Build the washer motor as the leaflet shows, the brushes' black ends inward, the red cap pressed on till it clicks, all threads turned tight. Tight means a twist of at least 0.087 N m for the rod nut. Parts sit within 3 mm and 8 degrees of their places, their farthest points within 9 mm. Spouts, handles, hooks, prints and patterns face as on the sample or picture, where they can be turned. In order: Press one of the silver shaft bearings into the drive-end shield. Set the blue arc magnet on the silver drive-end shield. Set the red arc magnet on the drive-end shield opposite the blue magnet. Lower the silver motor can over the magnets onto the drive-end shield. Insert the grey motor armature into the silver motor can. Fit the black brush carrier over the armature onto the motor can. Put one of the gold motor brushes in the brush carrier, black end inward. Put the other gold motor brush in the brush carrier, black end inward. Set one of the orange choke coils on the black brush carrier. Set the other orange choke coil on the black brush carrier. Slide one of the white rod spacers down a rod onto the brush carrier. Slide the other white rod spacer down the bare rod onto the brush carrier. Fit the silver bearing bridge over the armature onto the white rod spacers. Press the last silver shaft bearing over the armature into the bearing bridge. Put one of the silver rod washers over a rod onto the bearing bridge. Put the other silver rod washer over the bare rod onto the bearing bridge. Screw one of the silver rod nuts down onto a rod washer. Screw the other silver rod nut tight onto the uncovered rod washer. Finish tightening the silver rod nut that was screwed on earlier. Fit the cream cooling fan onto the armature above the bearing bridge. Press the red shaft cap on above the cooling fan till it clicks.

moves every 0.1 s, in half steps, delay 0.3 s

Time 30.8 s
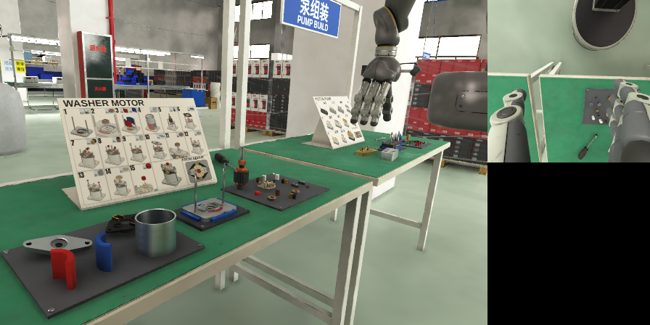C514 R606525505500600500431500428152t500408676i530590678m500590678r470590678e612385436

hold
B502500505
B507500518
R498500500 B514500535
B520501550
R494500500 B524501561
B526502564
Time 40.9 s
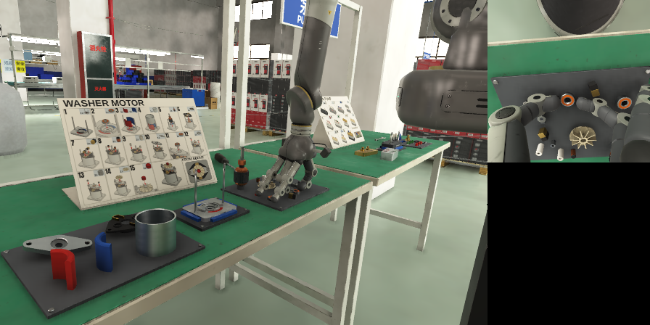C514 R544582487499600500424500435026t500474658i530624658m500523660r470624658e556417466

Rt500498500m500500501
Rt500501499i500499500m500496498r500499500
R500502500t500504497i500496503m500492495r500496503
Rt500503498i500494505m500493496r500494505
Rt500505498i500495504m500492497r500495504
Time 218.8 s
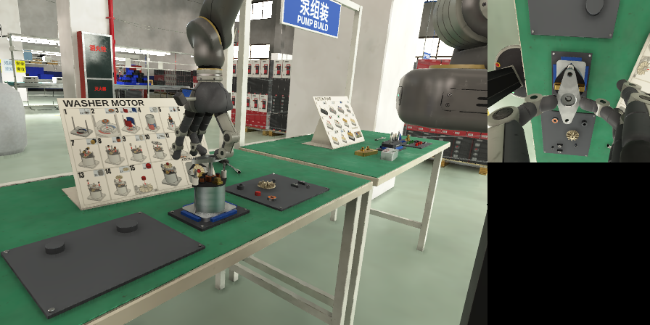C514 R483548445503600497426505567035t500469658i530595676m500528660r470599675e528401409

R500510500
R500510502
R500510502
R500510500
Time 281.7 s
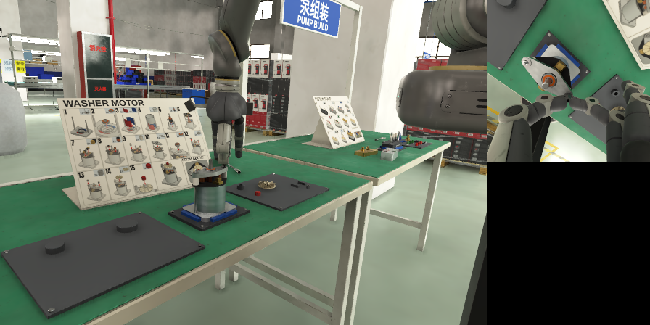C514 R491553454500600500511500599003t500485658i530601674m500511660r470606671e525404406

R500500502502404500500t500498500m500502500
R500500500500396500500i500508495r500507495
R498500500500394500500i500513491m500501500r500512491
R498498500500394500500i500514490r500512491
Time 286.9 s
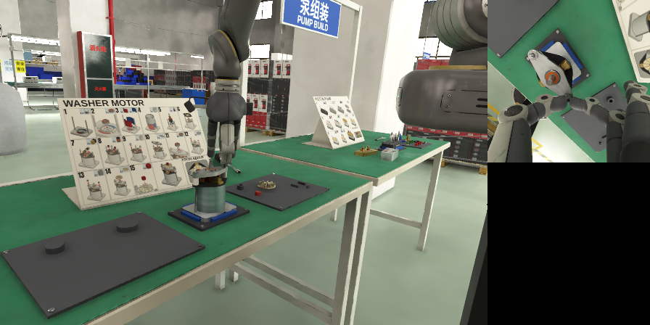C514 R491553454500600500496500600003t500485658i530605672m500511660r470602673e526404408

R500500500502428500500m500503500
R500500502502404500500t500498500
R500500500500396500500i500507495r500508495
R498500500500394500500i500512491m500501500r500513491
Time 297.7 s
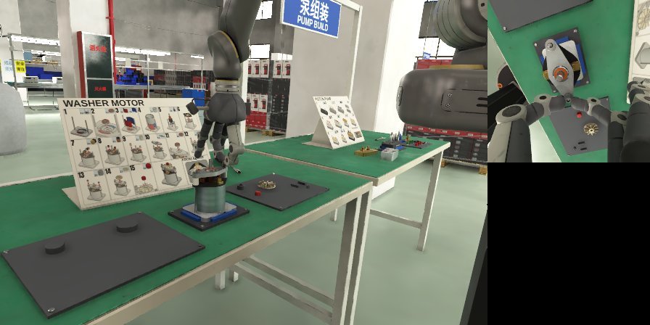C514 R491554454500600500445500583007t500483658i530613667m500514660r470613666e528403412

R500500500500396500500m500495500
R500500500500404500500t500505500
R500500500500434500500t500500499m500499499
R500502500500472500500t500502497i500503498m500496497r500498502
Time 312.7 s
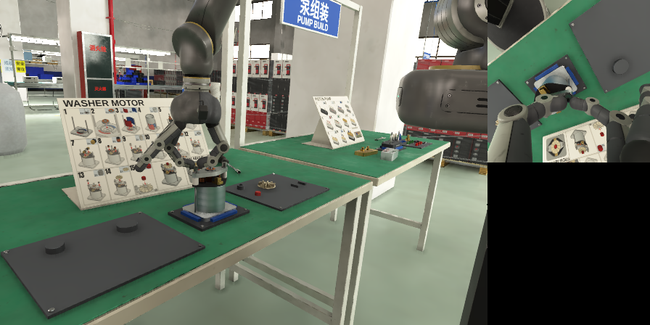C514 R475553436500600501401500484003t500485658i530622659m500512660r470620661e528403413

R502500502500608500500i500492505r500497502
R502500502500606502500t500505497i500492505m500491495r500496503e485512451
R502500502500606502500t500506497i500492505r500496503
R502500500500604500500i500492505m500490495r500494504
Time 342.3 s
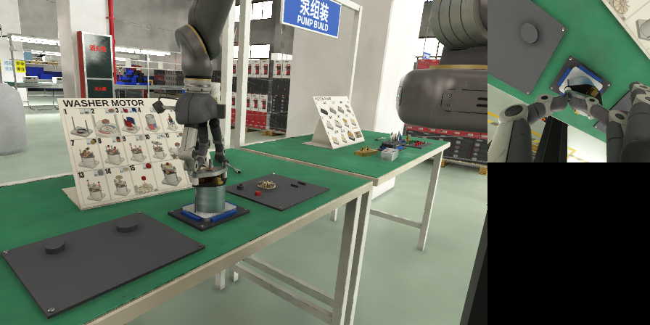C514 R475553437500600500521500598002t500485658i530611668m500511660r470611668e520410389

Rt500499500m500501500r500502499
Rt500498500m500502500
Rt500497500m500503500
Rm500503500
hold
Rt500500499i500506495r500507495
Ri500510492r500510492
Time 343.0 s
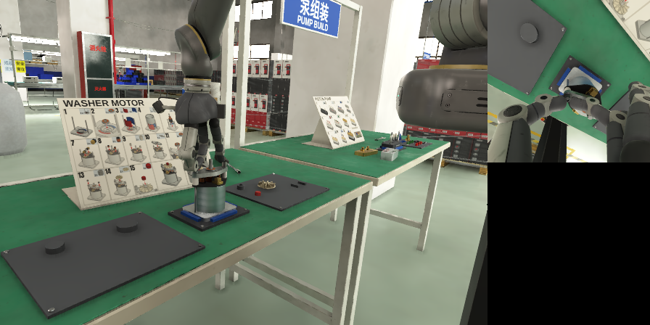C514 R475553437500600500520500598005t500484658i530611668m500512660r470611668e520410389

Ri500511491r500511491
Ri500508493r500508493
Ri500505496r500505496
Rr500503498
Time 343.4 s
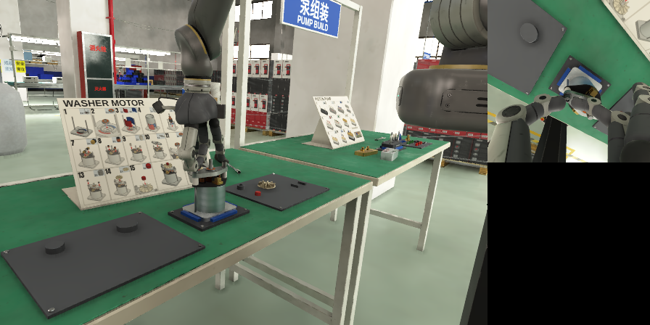C514 R475554437500600500520500598008t500483658i530617663m500514660r470617663e520410389

R500500500500494500500i500502499r500502499
R500500500500462500500
R500500500500426500500
R500500502500412500500
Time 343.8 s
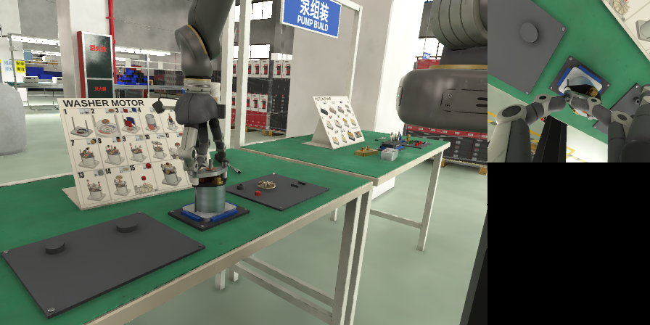C514 R475554437500600500519500598008t500483658i530624657m500514660r470624657e520410389

R500500502500410500500
R498500498500410500500i500501499
R498498498500410500500
R500498500500410498500
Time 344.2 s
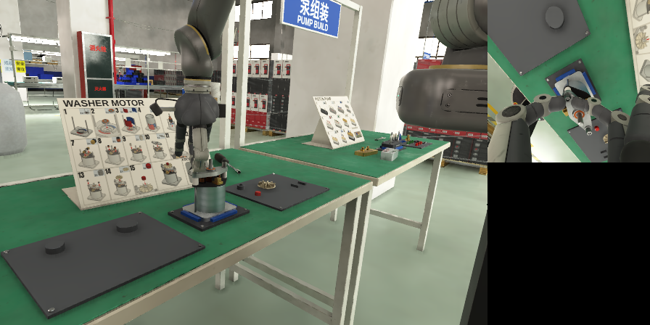C514 R475554437500600501465499594008t500483658i530624658m500514660r470625657e521407395

R500500500500410498500
R500500498500410500500
R500500500498410500500i500502498
R500500500498410500500
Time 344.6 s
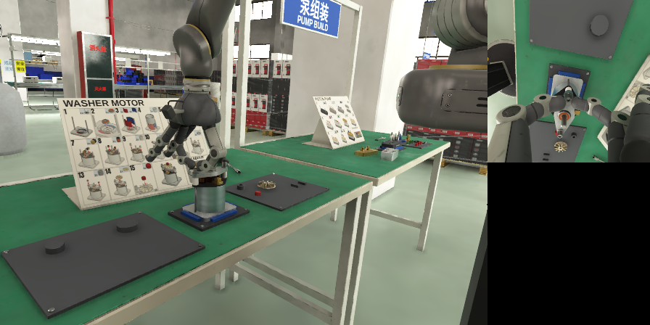C514 R475554437500600501413500549008t500483658i530623658m500514660r470625657e524405404

R500500500500416500500
R502500498500450500500
R500500498500484500500
R500500500
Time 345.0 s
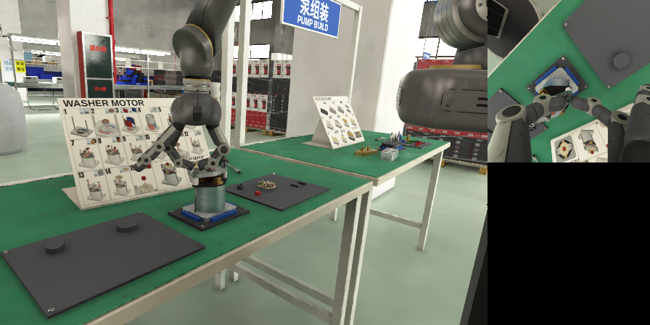C514 R475554436500600500402500482008t500483658i530623659m500514660r470625657e527404413

Rt500504500i500502498m500496500
Rt500505500m500495500
Rm500495500
Rt500504500m500500499
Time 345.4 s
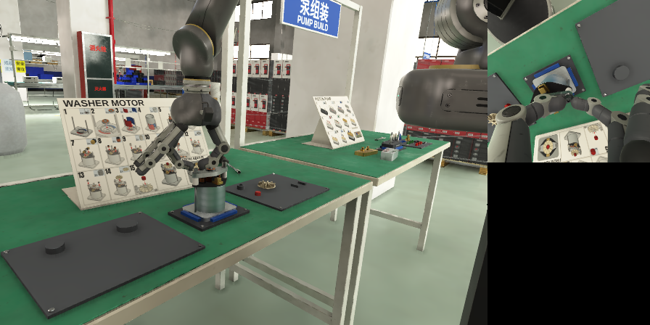C514 R475554436500600500405500468008t500483658i530623659m500514660r470625657e528404415

Rt500503498i500502498m500493496
Rt500509493i500499501m500482488r500496503
Rt500515489i500495504m500473481r500493506
Rt500517488i500492506m500471479r500492507
Rt500518488i500491507m500470479r500492506
Ri500492506r500492506
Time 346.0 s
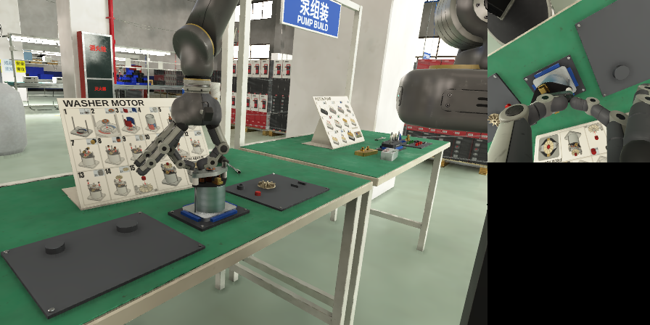C514 R475554436500600500405500468003t500486658i530621660m500512660r470624658e528403415

Rt500518487i500492505r500492506
Rr500492505
Ri500496503r500492505
R500502500500506500500i500494504r500496502
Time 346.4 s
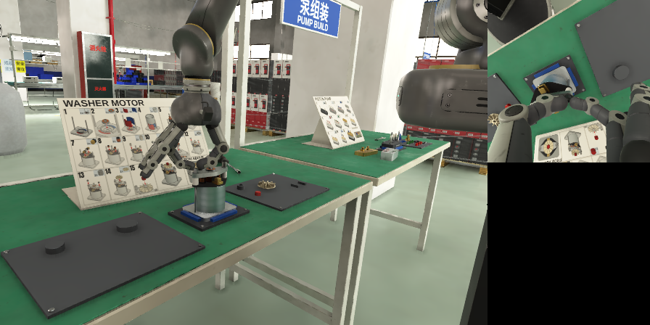C514 R475553436500600500405500468002t500486658i530613667m500511661r470614666e528403415

R500502500500534500500i500494503r500495503
R502502502500562500500i500499500r500495503
R502502502500576500500i500500499
R502502502500580500500i500497501e488506463
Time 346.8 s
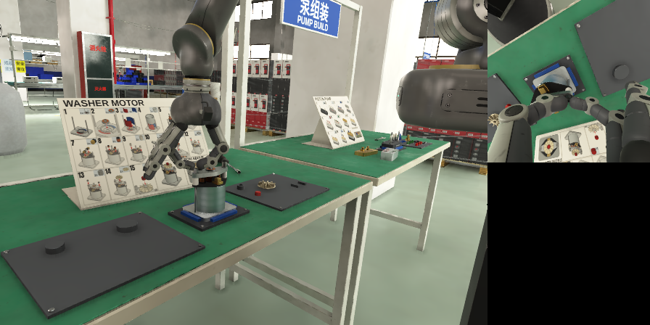C514 R475553436500600500405500470002t500486658i530606671m500511661r470605672e528403415

R502502502500580500500
R502502502500578500500i500494503
R502502502500578500500i500494502
R502502502500578500500
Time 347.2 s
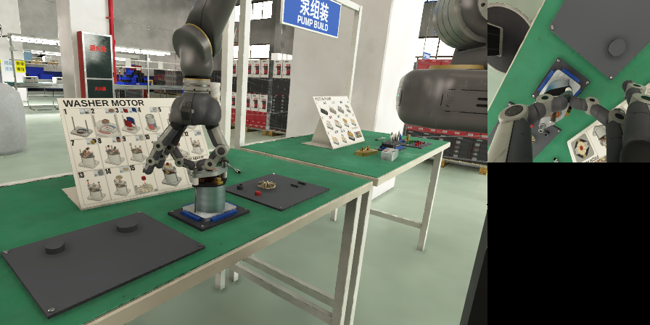C514 R475553436500600500402500522002t500486658i530602673m500511661r470601674e526404409

R502502502500578500500
R502502502502578500500
R502502502502578500500
R504502502500578500500
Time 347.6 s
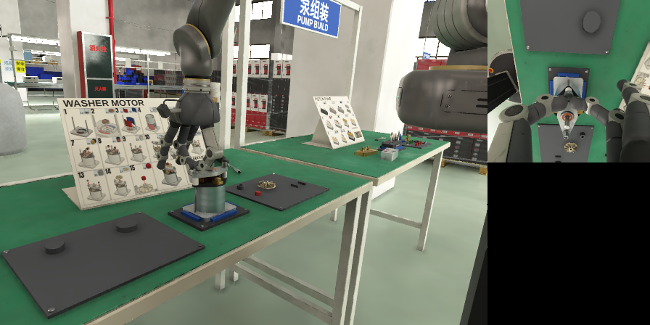C514 R475553437500600500432500573002t500486658i530595676m500511661r470600674e524406402

R504502502500578500500
R504502502500574500500
R502502502500546500500
hold
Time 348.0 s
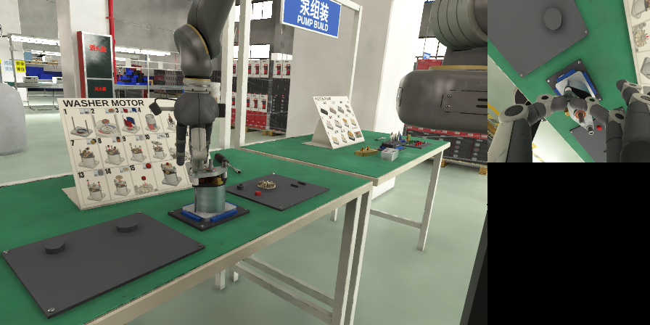C514 R475553437500600500485500599002t500486658i530594676m500511661r470600674e521408395

R502502502502502500500
hold
hold
Rt500515490m500477485
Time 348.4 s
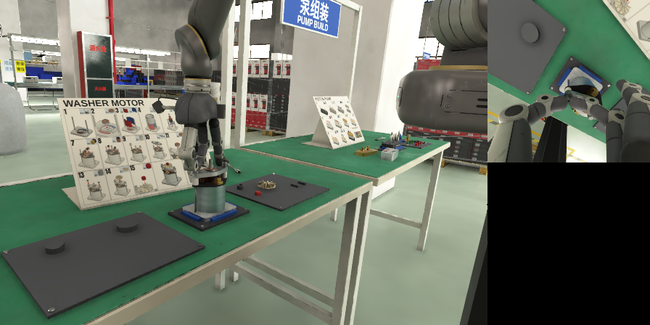C514 R475553437500600500520500598002t500486658i530594676m500511661r470600674e520409390

Rt500505497m500491496
Rt500499500m500501500
Rt500498500m500502500
Rt500496500m500504500
hold
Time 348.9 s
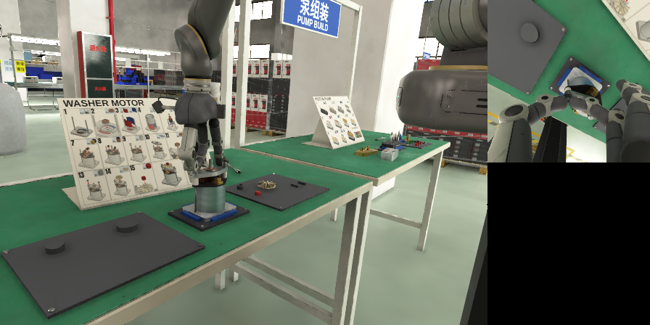C514 R475553437500600501520500598002t500486659i530594676m500511661r470600674e520409390

R500500500i500504498m500503500r500503498
Rt500499500i500512494r500510494
Rt500501499i500516491m500500499r500514491
Ri500521488r500518488
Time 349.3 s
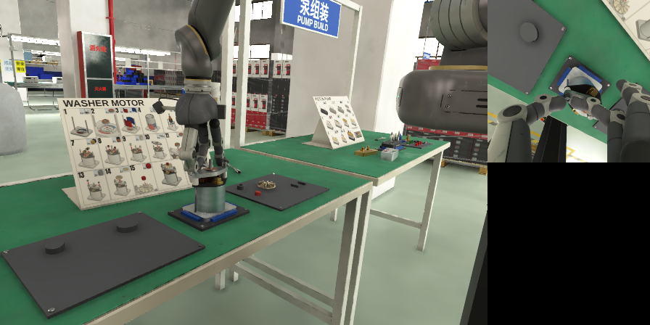C514 R476554437500600501520499598008t500483659i530594676m500514661r470600674e520410390

hold
Ri500511493r500510491
Ri500508494r500506495
R500500500500498500500i500506495r500504496
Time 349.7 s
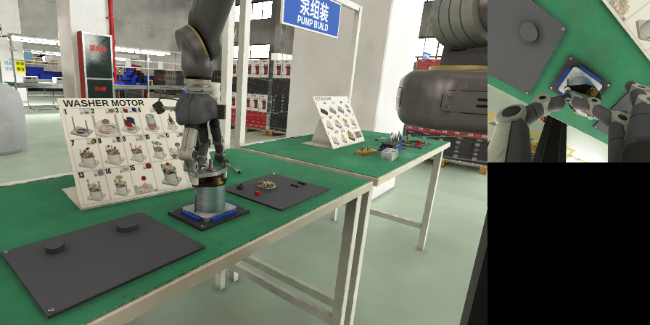C514 R475554437500600501520499598009t500482658i530609668m500515660r470613666e520410390

R500500500500486500500r500503498
R498498500500472500500
R500498500500458500500r500503497
R500500500500444500500r500503497
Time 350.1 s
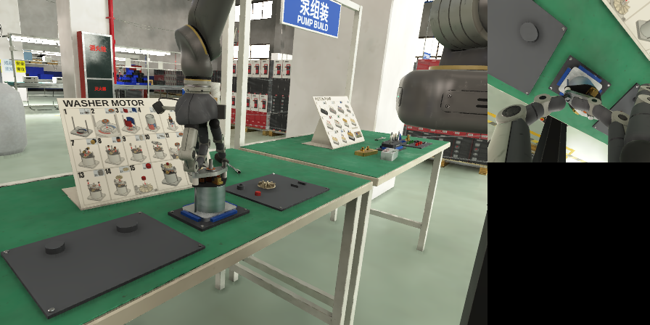C514 R475554437500600501519499598009t500483658i530623659m500515660r470624657e520410390

R500502500500428500500
R500500500500416498500r500503497e508490534
R500498500500410498500
R498500500498416500500
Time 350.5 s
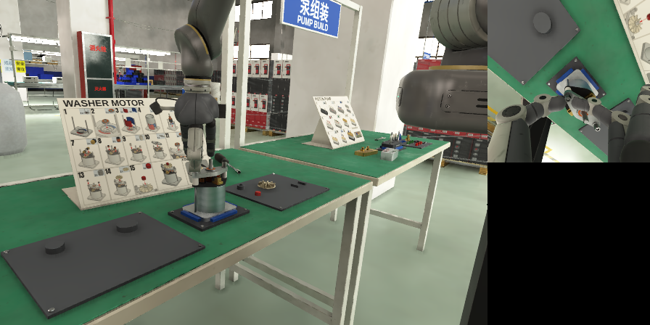C514 R475554437500600501488499599009t500483658i530624657m500515660r470623659e521408394

R500500500498450500500
R500500500500484500500
R500500498
Rt500504500m500496500r500502498
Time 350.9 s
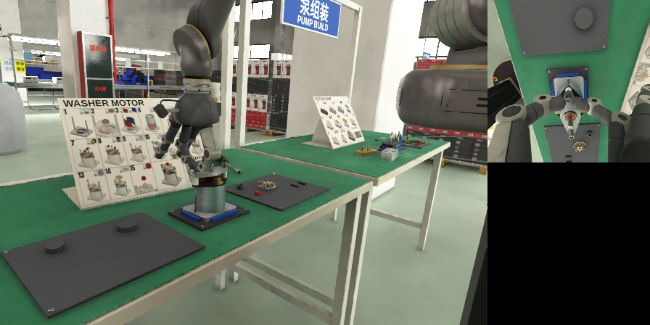C514 R475554437500600500430500571009t500483658i530624657m500515660r470622659e524405402

Rt500505500m500495500
Rm500495500
Rt500501500m500495500r500503497
Rt500503498m500494497r500503497
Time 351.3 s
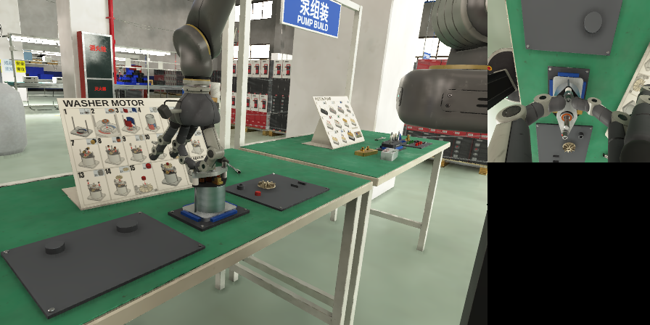C514 R475554437500600501425500566008t500483658i530624657m500514660r470622659e524405403

Rt500510493i500497503m500483489r500499500
Rt500517488i500493506m500474480r500496503
Rt500518487i500491508m500472478r500494505
Rt500519487i500492507m500471478r500495504
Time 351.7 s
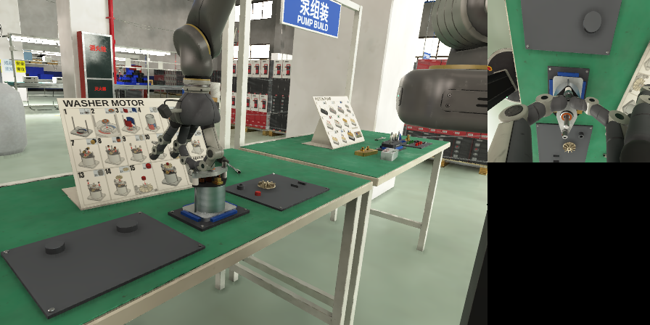C514 R475554437500600500425500566003t500485659i530624657m500511661r470621661e524405403

Ri500492506r500496503
Ri500493505r500496502
Rt500519487i500494504m500470478r500497502
Ri500494504r500498501
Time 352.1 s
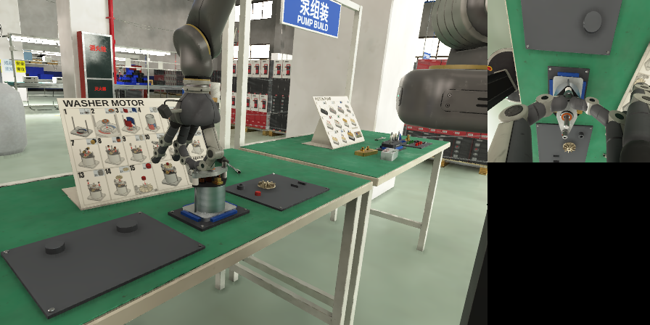C514 R475554437500600500425500566002t500486658i530615665m500511661r470612667e524405403

R500500500500504500500i500495503r500495503
R500500500500528500500i500496503r500495503
R500500500500556500500
R502502500500568500500i500498501r500496502
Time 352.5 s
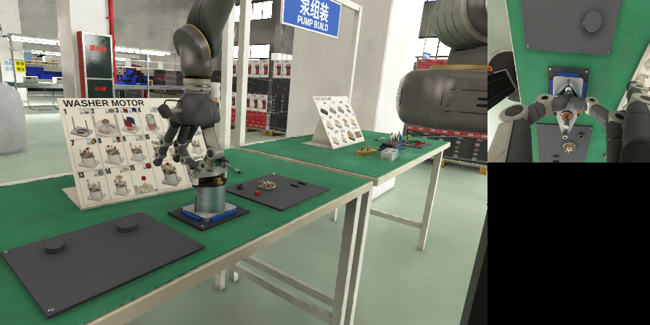C514 R475554437500600500425500566002t500486658i530608670m500511661r470609670e524405403

R502502500500570500500i500502499e488512463
R502502500500568500500
R502502500502568500500r500497501
R502502500500570500500
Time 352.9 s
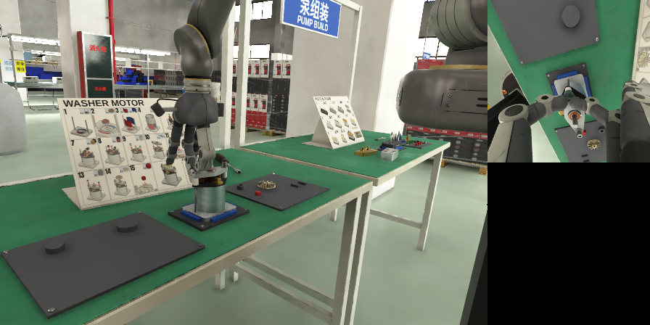C514 R475553437500600500458500591002t500486659i530604673m500511661r470603673e523406399

R500502500500564500500t500520486m500470477r500496501
R500502500500540500500r500496502
hold
hold
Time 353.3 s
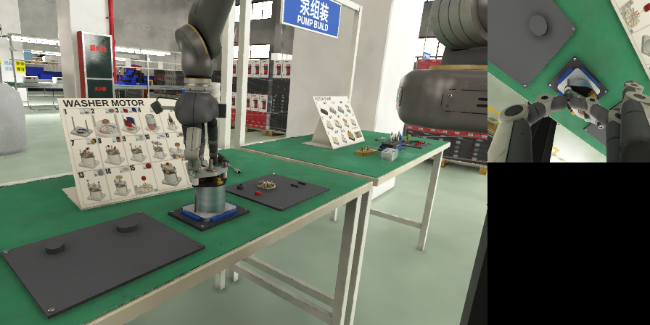C514 R475553437500600500509500600003t500485659i530606672m500512661r470599674e521409392

Rt500515489m500476483
Rt500506497i500501500m500491495
Rt500499500m500501500r500501499
Rt500498500m500502500
Rt500496500i500500501m500504500
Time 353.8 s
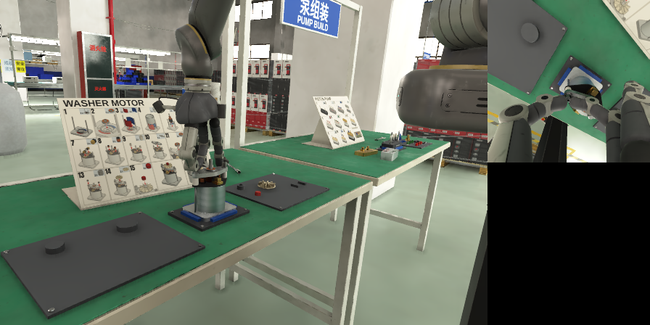C514 R475553437500600500520500598003t500485659i530606672m500512661r470596676e520410389

Rt500496500i500498502
Ri500502499m500503500r500504498
Rt500500499i500508495m500501499r500514492
Rt500501499i500515489m500500499r500517490
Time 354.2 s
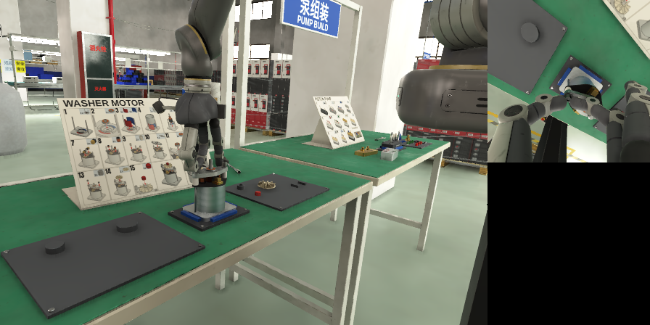C514 R475554436500600500520500598006t500484659i530607671m500513661r470596675e520410389

Ri500512491r500516490
Ri500506495r500513491
Rt500501500i500505495r500510492
Ri500506494r500508494
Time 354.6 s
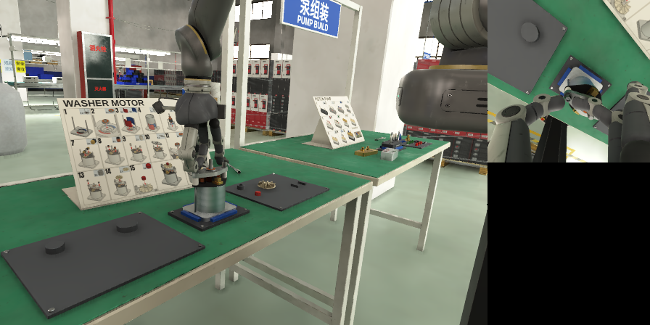C514 R475554437500600500520500598010t500482659i530612668m500515661r470607670e520410389

R500500500500498500500r500506495
R500500500500488500500m500499500
R498500500500474500500
R498500502500456500500
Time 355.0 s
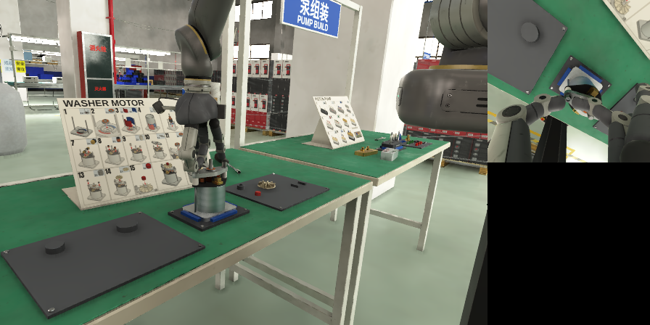C514 R475554437500600500520500598009t500482658i530620661m500515660r470621660e520410390

R500500500500442500500i500501500
R500498500500428500500
R500500500500416500500
R500500500500412500500
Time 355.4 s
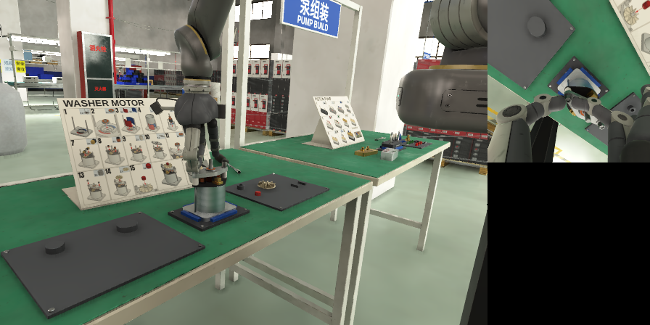C514 R475554437500600500500500600008t500483658i530624657m500514660r470624657e520409392

R498500500500410500500
R500500498500410500500
R500500498500410500500
R500498500500410498500
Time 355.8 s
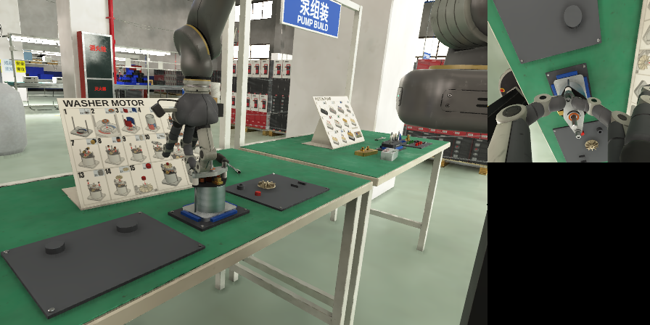C514 R475554437500600500442500581008t500483658i530625657m500514660r470624657e523406400

R500498500500412500500
R500500498500412500500
R502500500500416500500
R500500500500448500500
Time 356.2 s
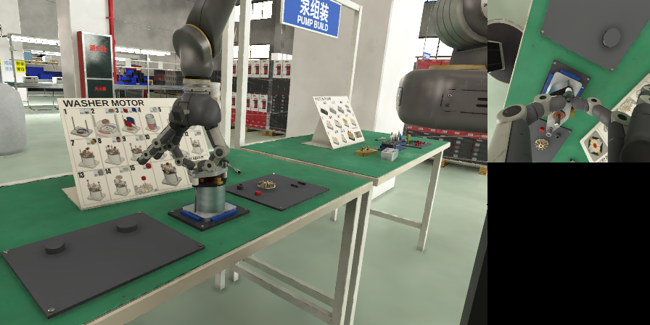C514 R475554436500600501403500525008t500483658i530625657m500514660r470624657e526404408

hold
hold
Rt500505500m500496500
Rm500495500
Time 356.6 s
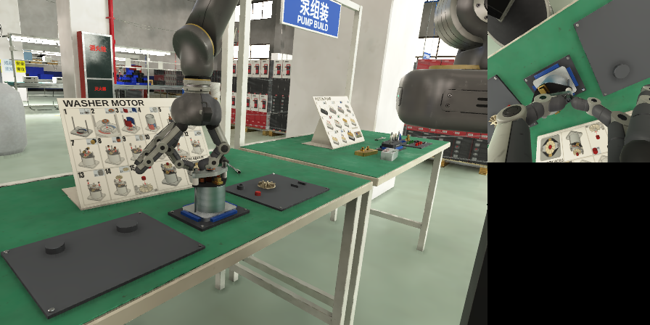C514 R475554436500600501405500468008t500483658i530625657m500514660r470624657e528403415

Rt500505500m500495500
Rt500500499m500499499
Rt500503497i500498501m500494496r500498502
Rt500504497i500497502m500493496r500496503
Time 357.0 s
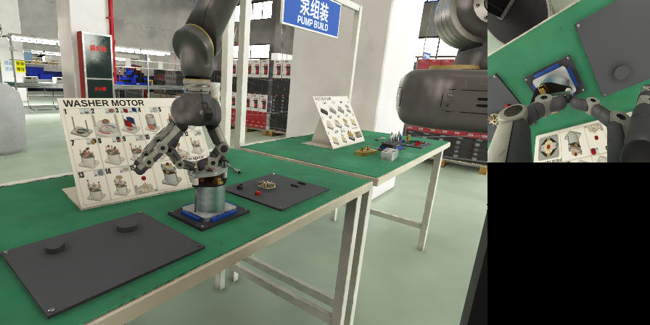C514 R475554436500600501405500468004t500485659i530625657m500512661r470624657e528403415

Ri500497502r500496504
Rt500505497i500499500r500495504
Rm500492496r500496504
R500500500500504500500t500506497i500503498m500491496r500495504
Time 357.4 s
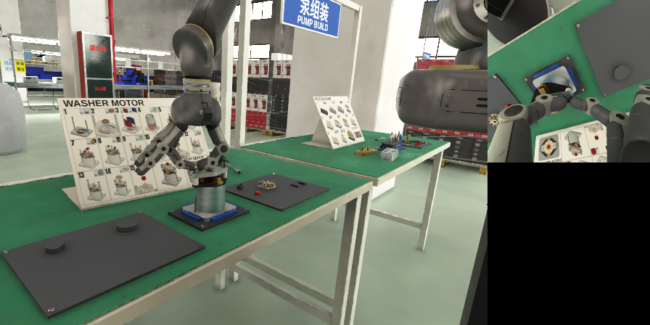C514 R475554436500600501405500468004t500485659i530621660m500512660r470623658e528403415

R500500500500534500500
R500500502500566500500t500507496i500504497m500490494r500498501e488504469
R500500502500580500500i500502498m500489494r500498501
R500500500500582500500t500507496m500488494r500497502
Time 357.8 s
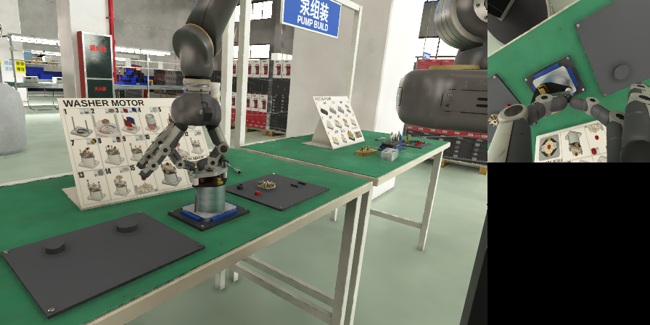C514 R475554436500600501405500470004t500485659i530615665m500512661r470618663e528403415

R500500500500580500500
R500502502500580500500t500508495i500497502m500487493r500497502
R500502502500582500500t500509494i500495504m500486491r500497502
R500502502500582500500i500494504m500485491
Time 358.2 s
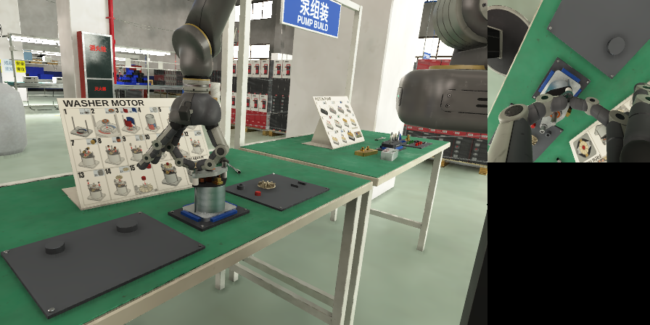C514 R475553436500600500403500525003t500485659i530617663m500512661r470615665e526404408

R500502500500580500500
R500502500500576502500t500511493i500497502m500484490r500498502
R500500500500546502500i500497502m500484490r500497502
R500500500500514500500
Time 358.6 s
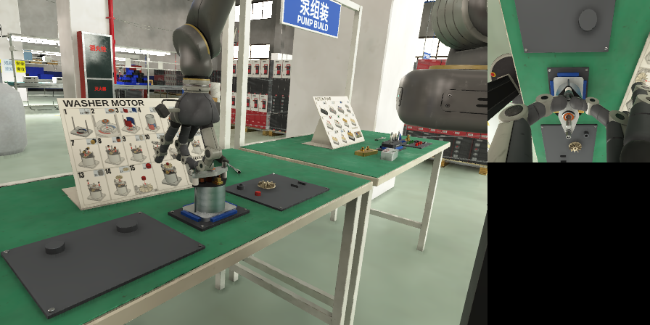C514 R475553437500600500437500577003t500485659i530614666m500512661r470611667e523406401

Rt500512493i500496502m500482489
Rt500512492i500497502m500482488r500498501
Rt500509494m500486491
Rt500503498i500501500m500495497r500500501
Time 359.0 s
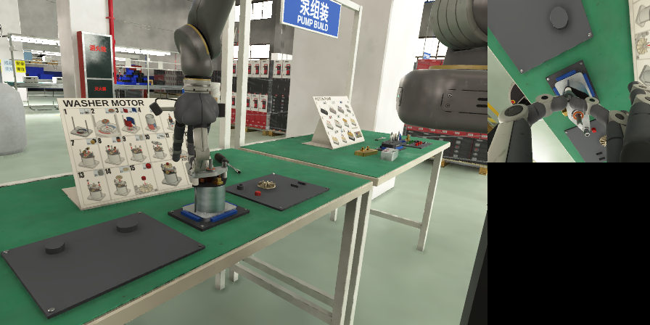C514 R475553437500600500468500595003t500485659i530610668m500511661r470608669e522407397

Rt500499500i500502499m500501500r500501500
Rt500498500m500502500
Rt500496500m500503500r500501499
Rt500497500i500502498m500504500r500502498
Rt500499500i500509494m500502500r500509493
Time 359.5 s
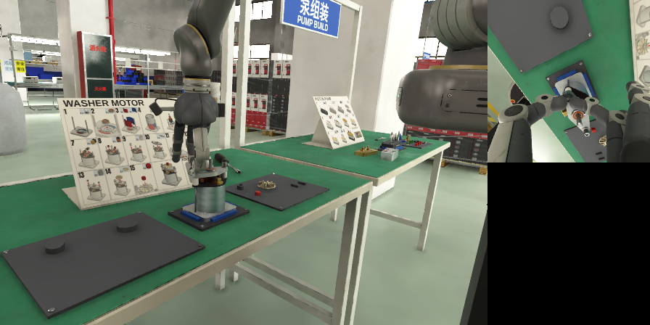C514 R475553437500600500468500595003t500485659i530608669m500511661r470609670e522407397

Ri500512491r500512491
Rt500501499i500511491r500512491
Ri500506494r500509493
Ri500505496
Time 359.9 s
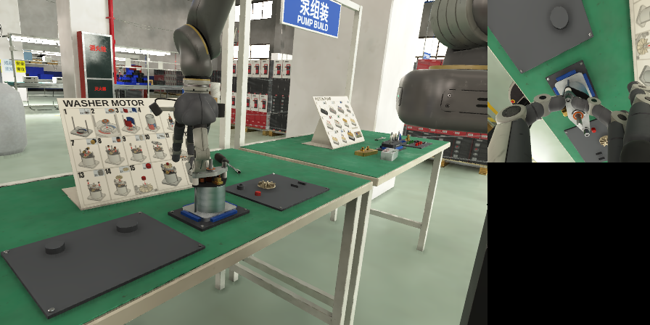C514 R475554437500600500468500595009t500482659i530611667m500515661r470610668e522407397

Rr500503497
hold
R500500500500494500500i500505496
R500500500500462500500r500501499
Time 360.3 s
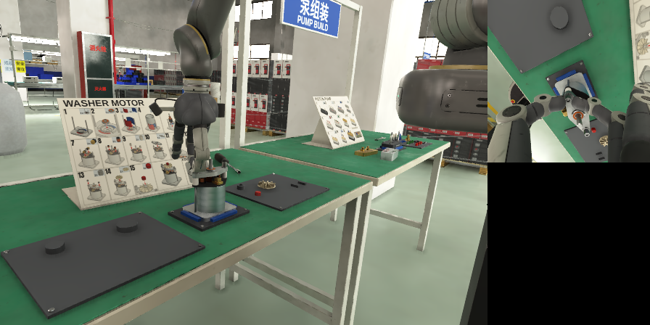C514 R475554437500600500468500595008t500483658i530618663m500515661r470623659e522407397

R500500502500428500500
R500500502500412500500
R500500500500408500500
R500500500500410500500e510494529
